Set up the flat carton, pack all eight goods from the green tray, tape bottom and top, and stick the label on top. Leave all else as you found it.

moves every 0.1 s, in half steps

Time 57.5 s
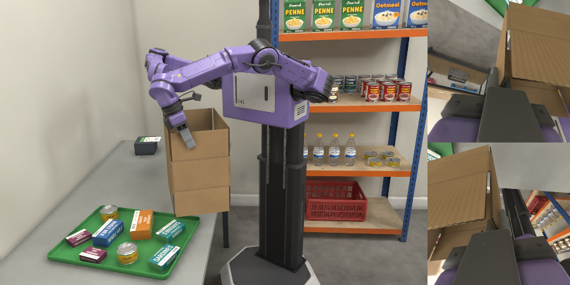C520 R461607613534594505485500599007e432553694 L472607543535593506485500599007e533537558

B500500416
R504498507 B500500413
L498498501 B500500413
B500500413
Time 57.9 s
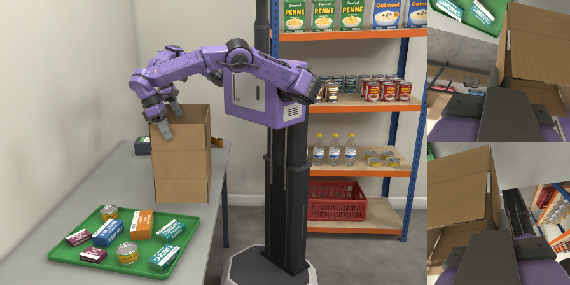C520 R457607634534594498506500600007e449553722 L454607563535593498506500600007e514537566

B500500414
B500500417
B500500421
R504498500503500496500 B500500427
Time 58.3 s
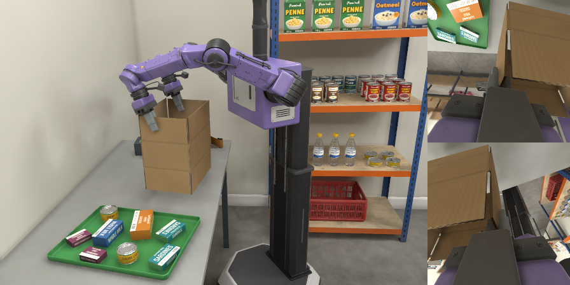C520 R459607660533594489532500595007e470553745 L437607592534593489532500595007e498537577

B500500434
B500500442
R503500496498500496500 B500500450
B500500459
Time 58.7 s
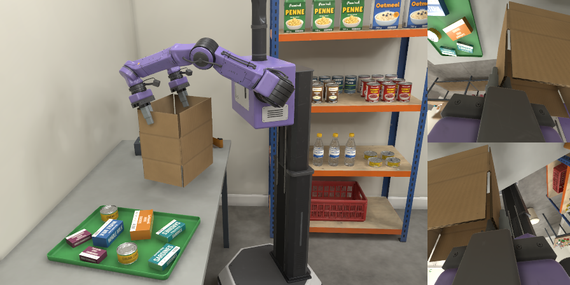C520 R463607676531594484547499588007e488552757 L431607613531594483547500588007e488537588

R502500499 L499498498 B500500469
L499500498 B500500480
R501498497
R500498496 L499500494
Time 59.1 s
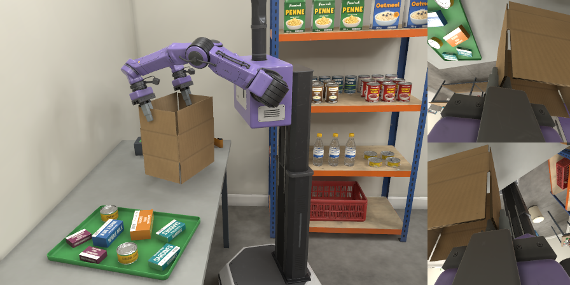C520 R466607682529594482553500585007e496553761 L429607621530593481553500585007e485537592

hold
R501498497
hold
L497498504
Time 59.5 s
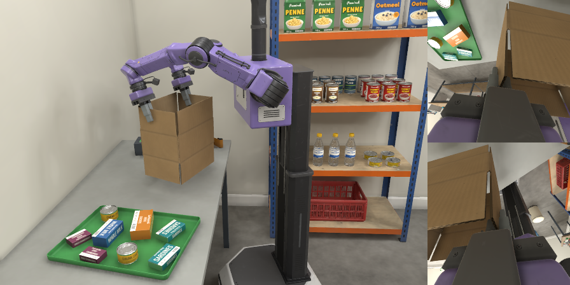C520 R466607681529594482553500585007e496552761 L429607620530594482553500585007e485537592

hold
hold
hold
R501526497 L500526500500500500500e491514491
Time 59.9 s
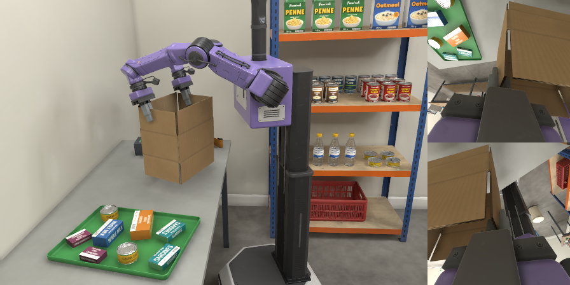C520 R466607681529594482553500585007e496552761 L429607620530594482553500585007e485537592

R504554498 L500554500501500502500e485522485
R503578496 L498578501e481532485
R503580496 L496582500
R501568497 L496568500502500504500
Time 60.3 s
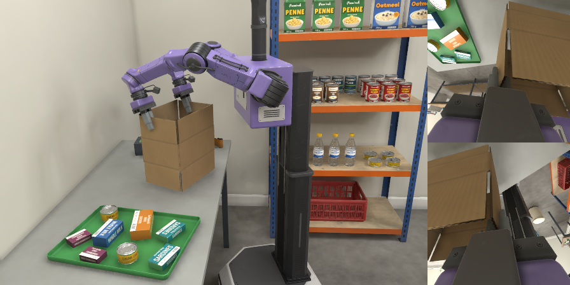C520 R466616681530594482553500585007e494555761 L429616620530593481553500585007e482542590

R504550498 L500550500
R503532501 L500532500503500505500
R504520500 L501522502
R502514499 L498514501
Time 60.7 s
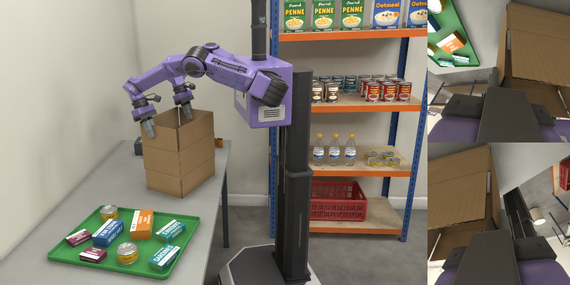C520 R466625681530593481553500585007e493556761 L429625620530593481553500585007e481545591

R500512500502498504535 L496512502502498504535
hold
L496510502
hold
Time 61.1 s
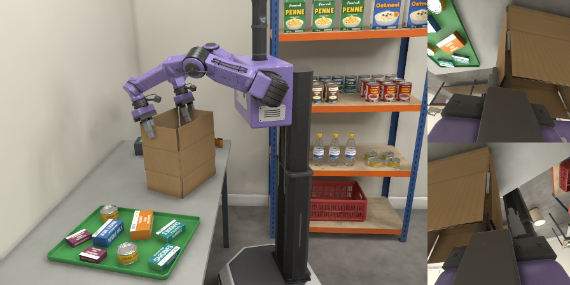C520 R466627681529594482552500585042e493556760 L429625620530594481553500585007e481545591

hold
L499502498501500502500
hold
hold
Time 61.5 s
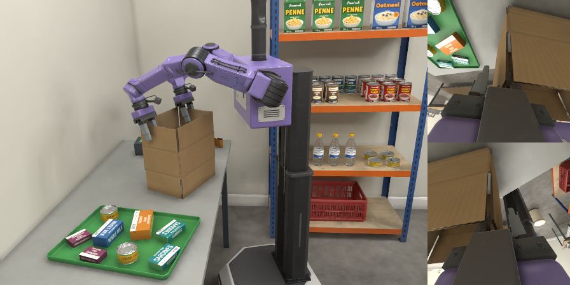C520 R466626681529594482552500585042e493556760 L429627620529594482552500585042e481545591

hold
hold
hold
hold
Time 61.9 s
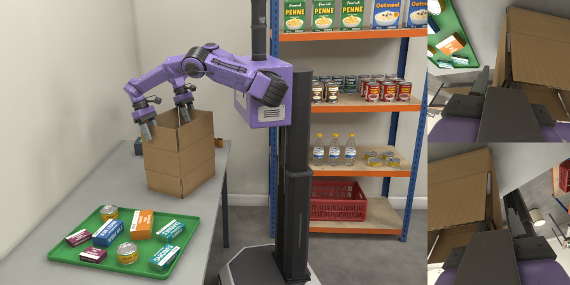C520 R466626681529594482552500585042e493556760 L429627620529594482552500585042e481545591

R502500499
R504500498
hold
hold
hold
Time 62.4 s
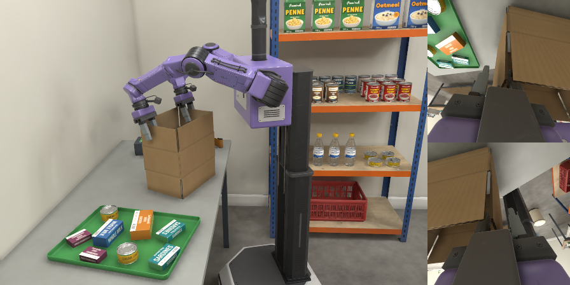C520 R466626680529594482552500585042e493556760 L429627620529594482552500585042e481545591

R492484493509500513540 L488460507
R484470486516500526540 L479422511503500501500
R476458481522500538531 L474394502515498508500
R476458481523500540500 L480396483529496516500
